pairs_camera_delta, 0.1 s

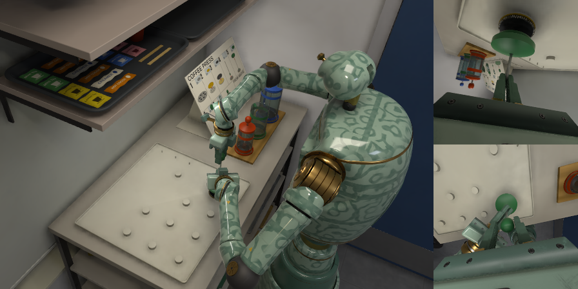R 15 45 1404, -7 74 67, 47 -57 68, 35. L 11 106 1464, -11 -24 97, -99 1 -11, 5. Base. Camera 1165, 6 -75 -66

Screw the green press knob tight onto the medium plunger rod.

R: position x=+0 y=+1 z=+0 rotation rx=+1.7 ry=-19.4 rz=-17.3 | L: rotation rx=+0.0 ry=+0.0 rz=+0.0 grip=-3 | base forward=+0 left=+0 turn_left=+0.0
